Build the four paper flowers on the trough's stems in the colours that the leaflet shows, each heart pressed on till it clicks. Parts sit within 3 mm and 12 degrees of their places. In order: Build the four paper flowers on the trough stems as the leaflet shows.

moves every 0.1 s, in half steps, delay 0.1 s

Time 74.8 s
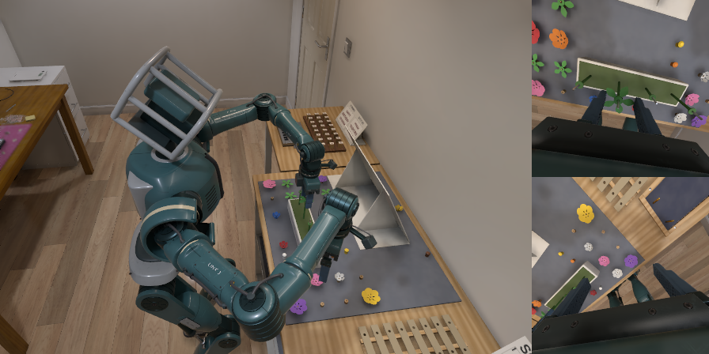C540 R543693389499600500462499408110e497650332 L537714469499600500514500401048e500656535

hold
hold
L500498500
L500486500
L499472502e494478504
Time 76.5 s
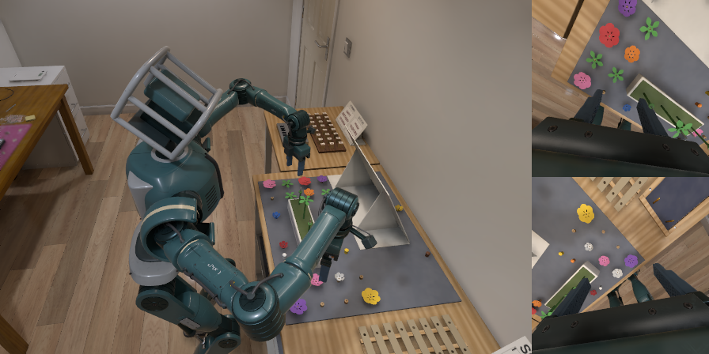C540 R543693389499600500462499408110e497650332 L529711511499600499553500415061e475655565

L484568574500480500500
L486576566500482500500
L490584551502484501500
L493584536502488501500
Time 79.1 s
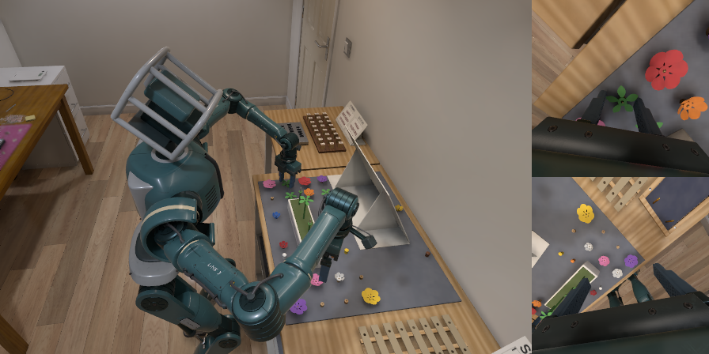C540 R543693389499600500462499408110e497650332 L525748532500600499569499428049e465669572

hold
L501484498
L500464496
L504436482
L506418468
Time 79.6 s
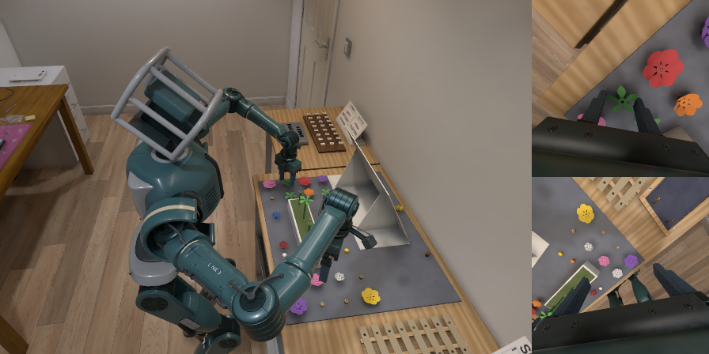C540 R543693389499600500462499408110e497650332 L525746531500600499569499428048e464668572

L513410447
L515414432502500501500
L518420420e551462468
L519428414e557462460
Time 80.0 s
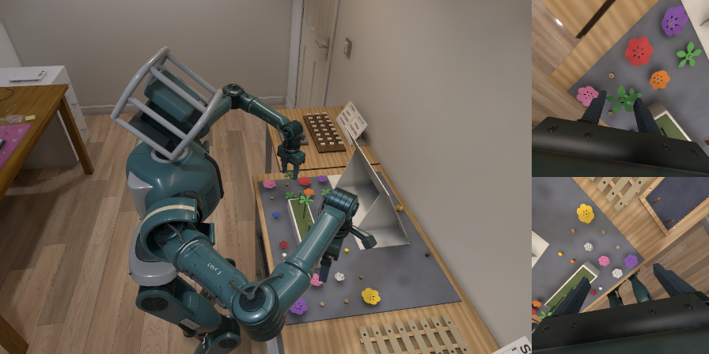C540 R543693389499600500462499408110e497650332 L526729523500600499569499428048e469662570

L520436411e561466453
L520446406e561470446
L520460406
L519474414
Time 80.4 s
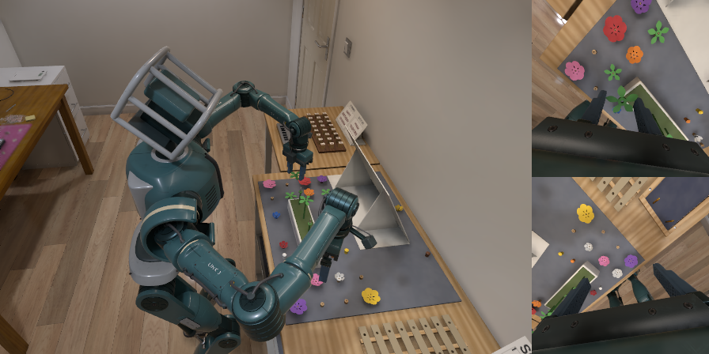C540 R543693389499600500462499408110e497650332 L530714505499600500569500428048e482655560

L514496440
L508514468
L502520490
L501514498
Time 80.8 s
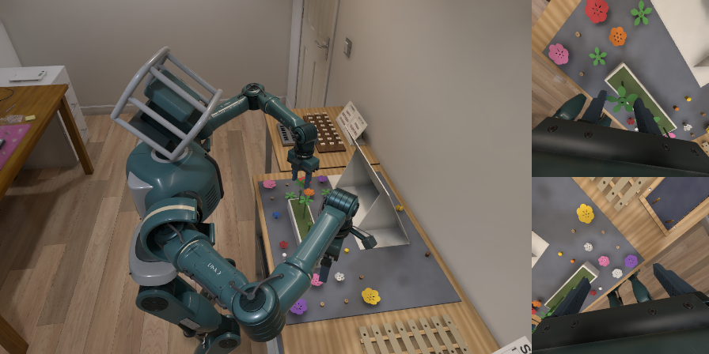C540 R543693389499600500462499408110e497650332 L534711490499600500569501428048e490654551

L500508500
hold
hold
hold
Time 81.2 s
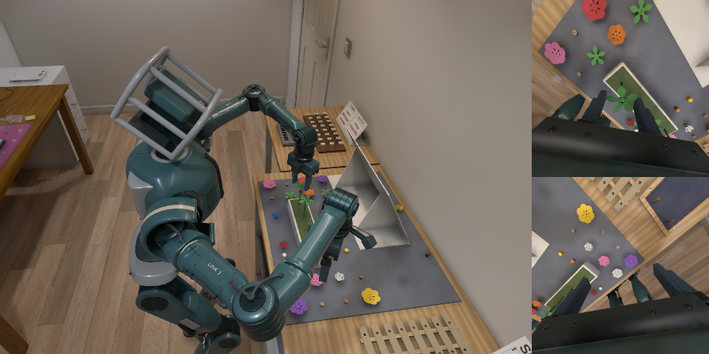C540 R543693389499600500462499408110e497650332 L534713489499600500569500428048e490655551

hold
L500502500
L500508500500498500500
L500512500500496500500
L500512500
L500510500
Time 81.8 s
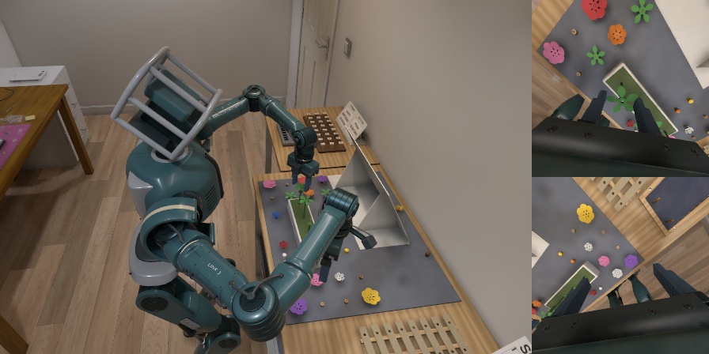C540 R543693389499600500462499408110e497650332 L534715489500600500570500429048e490655551

L500510500
L500510500
L500512500
L500512500
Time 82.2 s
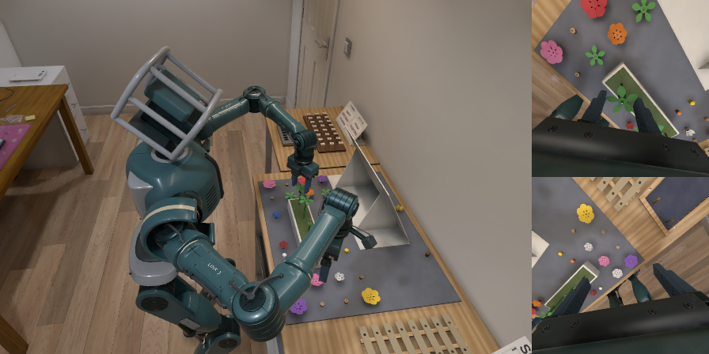C540 R543693389499600500462499408110e497650332 L534717489499600500570500429048e490656551

L500510500
L500510500
L500510500
L500510500
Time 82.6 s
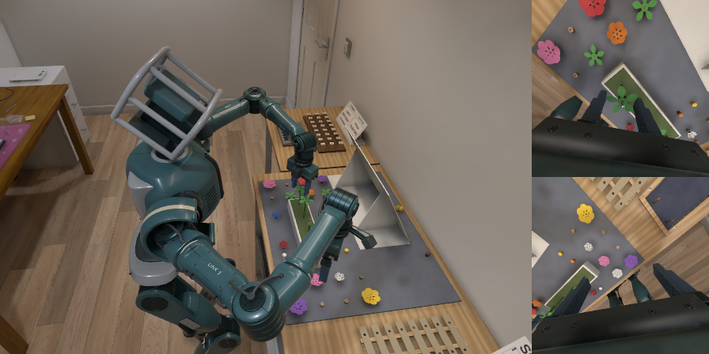C540 R543693389499600500462499408110e497650332 L534719489500600500570500429048e490657551

hold
hold
hold
L500500500500500500508
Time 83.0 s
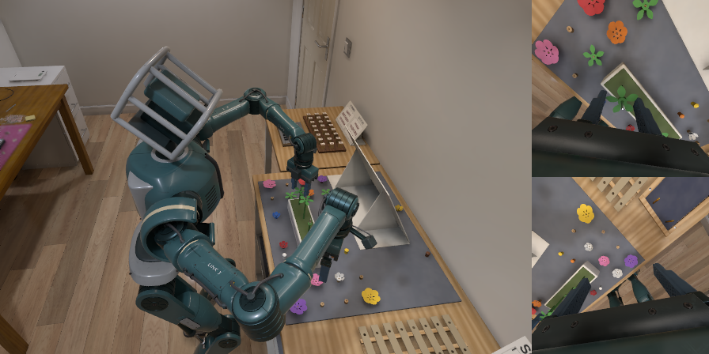C540 R543693389499600500462499408110e497650332 L534720489499600500570500429048e491658551

hold
hold
hold
L500494500
L500482500
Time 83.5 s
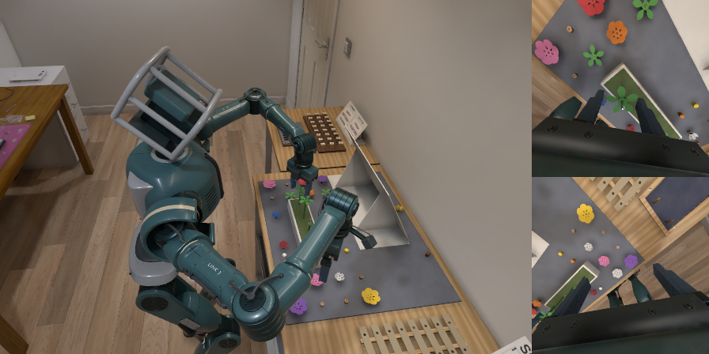C540 R543693389499600500462499408110e497650332 L534720489500600500570500429056e491658551

L499466506
L495450522
L487448543500502500505
L481466562
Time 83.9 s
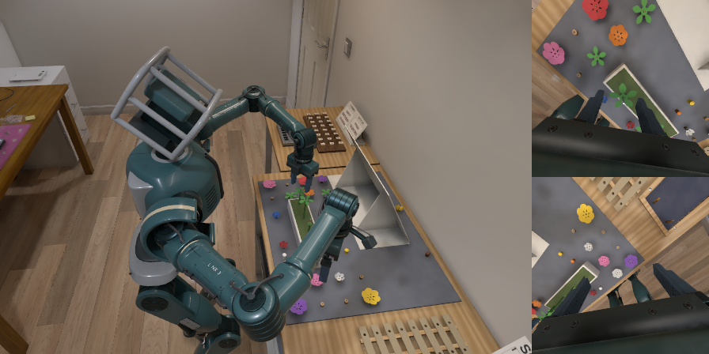C540 R543693389499600500462499408110e497650332 L533716490500600500570500429056e489655552

L479496572500502500500e450500548
L481534572e451514546
L484566561e459526538
L487588544
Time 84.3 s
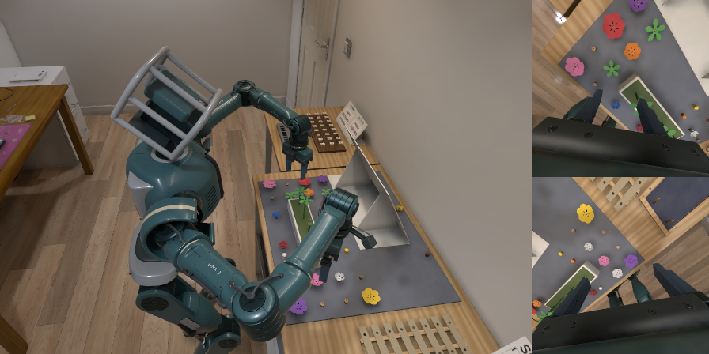C540 R543693389499600500462499408110e497650332 L529712505500600500569500428061e479655562

L492594527
L495594515
L496582509
L498560504
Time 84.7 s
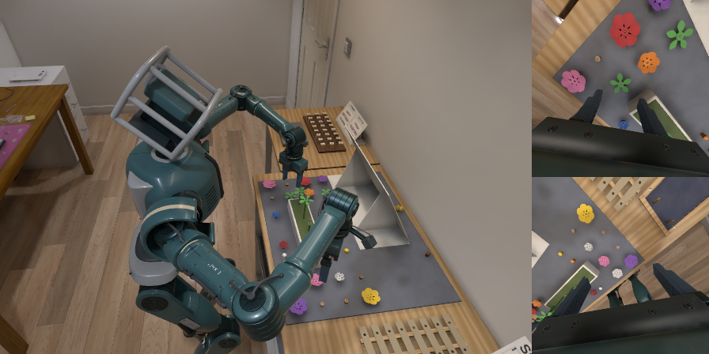C540 R543693389499600500462499408110e497650332 L527731512499600500569500428061e476663565

L500536500
L501520498
L500510500
L500504500
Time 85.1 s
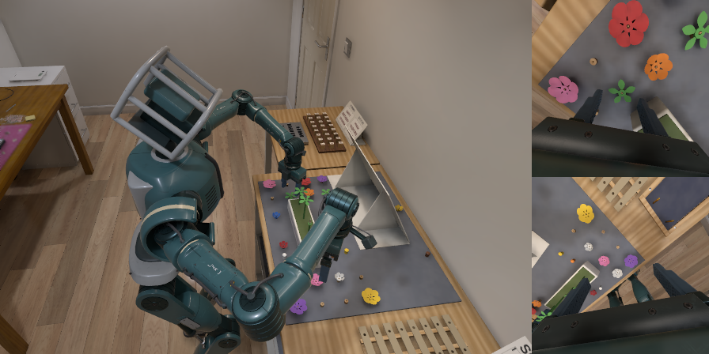C540 R543693389499600500462499408110e497650332 L527740512499600500569500428061e476667565

L500502500
hold
hold
hold
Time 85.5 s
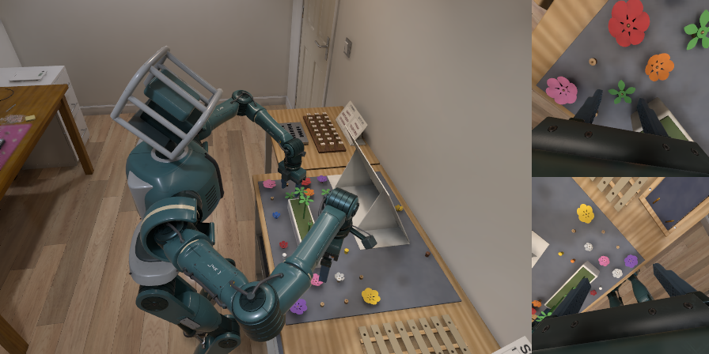C540 R543693389499600500462499408110e497650332 L527741512500600500569500428061e476667565

L500514500
L500528500500502500500
L500532500
L500526500
L500516500
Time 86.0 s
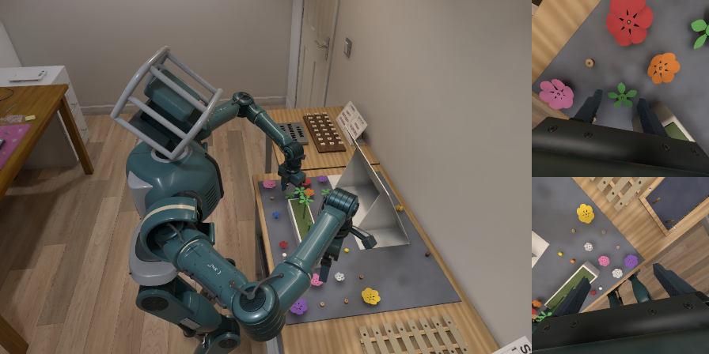C540 R543693389499600500462499408110e497650332 L527746512499600500569500427061e477669564

L500508500
L500502500
hold
L500500500500500500484
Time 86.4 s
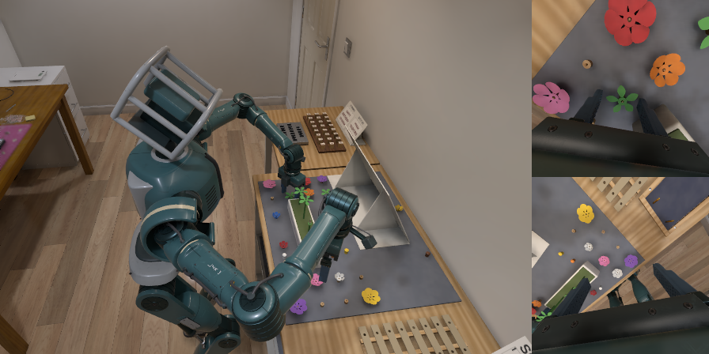C540 R543693389499600500462499408110e497650332 L527748512500600500569500427061e477670564

L500500500
hold
hold
hold
